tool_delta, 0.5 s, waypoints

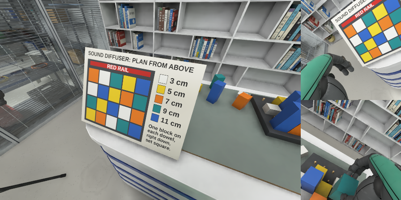R 643 194 280, -18 98 5, 37 2 93, 35, tips 15 21 124, 24 71 125, 6 71 126, -10 43 56, -22 42 51. L -314 138 121, 1 100 0, -20 0 -98, 62, tips 15 -8 124, 24 -86 125, 6 -86 125, -10 -40 66, -21 -39 60. Base. Head 0 22. Camera 391, 0 66 75, 100 0 0

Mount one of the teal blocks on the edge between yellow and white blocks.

R490499551500500500485t501515497i499492498m500493498r500500500l500500500 L500500500t500500500i500500500m500500500r500500500l500500500 B500500500
